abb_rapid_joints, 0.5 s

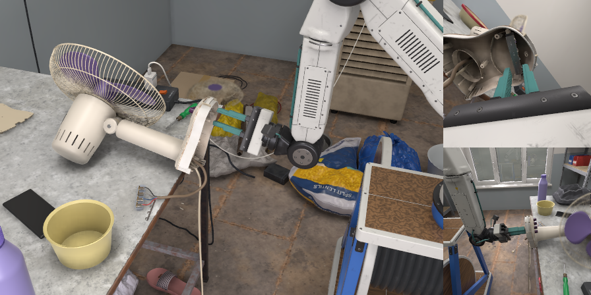R joints 106 47 132 -15 -99 118, 120 -625 132, -3 -98 17, -46 16 87, 22. Camera 1126 -313 796, -78 -24 -58, -30 95 1
MoveAbsJ [106.2,47.0,132.1,-14.7,-99.0,118.1], vmax, fine, tool0;
g_MoveTo 22.5;

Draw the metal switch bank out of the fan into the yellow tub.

MoveAbsJ [104.9,46.9,128.5,-12.8,-95.4,118.9], vmax, fine, tool0;
